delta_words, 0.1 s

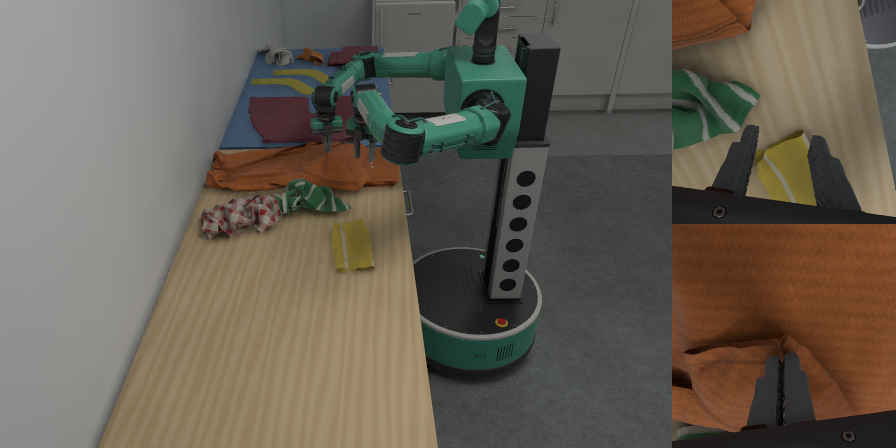R -60 1014 1973, 0 100 -1, 98 0 18, 3. L 67 912 1721, -1 100 0, 86 1 -52, 41. Base. Camera 1896, -2 57 82, 100 3 0

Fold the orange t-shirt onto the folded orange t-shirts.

R left 4 up 2 away 23 ccw 2 close 1 L right 0 B500500500
